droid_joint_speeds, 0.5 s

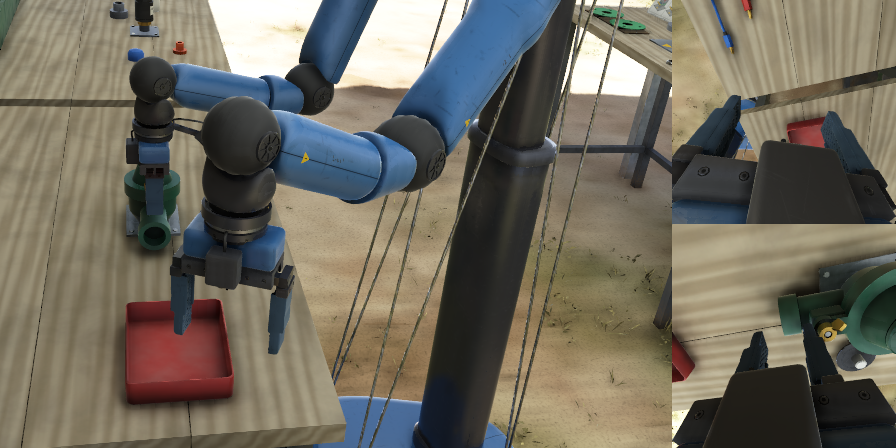R joints -9 18 90 0 -107 24, 536 -142 108, 0 0 -100, -26 -97 0, 42. L joints 24 47 69 0 -114 28, 629 458 268, 2 1 -100, 78 -62 1, 94. Torso joints 803. Camera 910 1147 810, -44 -76 -48, -89 45 9

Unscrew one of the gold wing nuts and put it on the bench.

[0.17, -0.06, 0.08, 0.00, -0.02, -0.17, 0.55, 0.00, 0.02, -0.05, 0.00, 0.02, 0.00, 0.00, 0.000]
